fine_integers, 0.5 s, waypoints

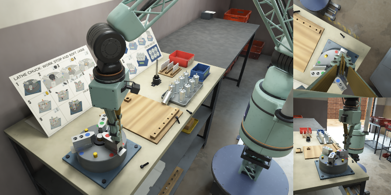R 474 756 160, 0 0 -100, -36 93 0, 0. Base. Camera 94 1133 701, 45 -67 -58, -83 -56 1
47355,75550,16032,5758,-30866,57,0,0,0,0

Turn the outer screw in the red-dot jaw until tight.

47354,75553,15543,1297,-31391,40,0,3,-9,-3
